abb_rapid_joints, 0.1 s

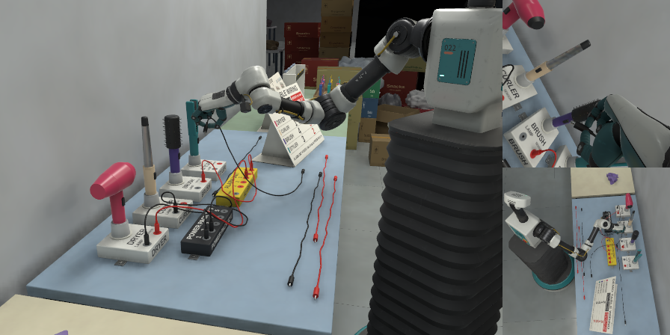R joints 12 41 100 -7 -79 29, 467 -562 1039, -2 -48 -88, 82 -51 26, 0, tips 18 36 106, 18 58 107, 6 45 62, -10 43 56, -22 42 50. Torso joints 415. Base. Camera 1140 557 1379, -57 -75 -34, -80 61 0
MoveAbsJ [12.3,40.6,100.1,-6.6,-79.2,29.3], vmax, fine, tool0;
g_MoveTo 0.4;
Set_thumb [18.4,36.1,105.5];
Set_index [18.5,57.5,107.1];
Set_middle [6.5,45.4,62.4];
Set_ring [-10.2,43.0,55.7];
Set_little [-22.3,42.4,50.5];
Set_torso [414.6];
Set_base [0.0,0.0,0.0];

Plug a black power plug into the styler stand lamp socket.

MoveAbsJ [1.7,51.3,101.1,-2.0,-72.9,32.2], vmax, fine, tool0;
g_MoveTo 0.0;
Set_thumb [19.3,41.7,103.0];
Set_index [19.9,51.3,103.3];
Set_middle [6.5,45.5,62.3];
Set_ring [-10.3,43.0,55.7];
Set_little [-22.0,42.5,50.5];
Set_base [-0.2,0.0,0.0];
